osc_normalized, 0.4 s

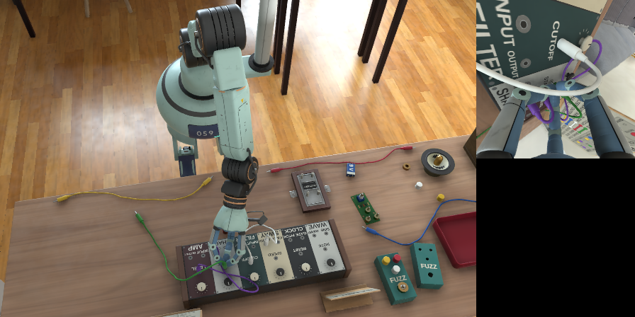R 574 -32 86, 67 -28 -69, 64 -28 72, 2, tips 0 -6 144, 11 3 145, -9 3 145. Base. Camera 1058 -99 1199, -58 12 -80, 18 98 1

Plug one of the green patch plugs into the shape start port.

[0.061, -0.007, 0.106, 0.009, 0.059, -0.023, 0.66, 0.000, -0.051, 0.013, 0.055, 0.034, 0.020, -0.058, 0.037, 0.019, 0.000, 0.000, 0.000]
